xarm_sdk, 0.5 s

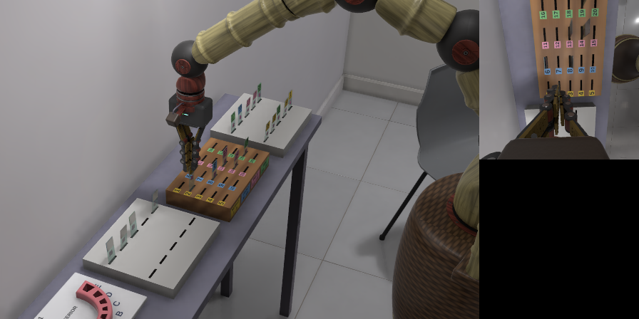R 677 249 123, 0 0 -100, -95 -30 0, 0. Base. Camera -284 1226 1083, 52 -63 -57, -76 -65 3
arm.set_servo_cartesian([677.1, 249.4, 122.7, 180.0, -0.3, -72.3])
arm.set_gripper_position(0)
base.move(0.0, 0.0, 0.0)

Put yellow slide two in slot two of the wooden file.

arm.set_servo_cartesian([677.6, 249.1, 109.2, 180.0, -0.2, -72.2])
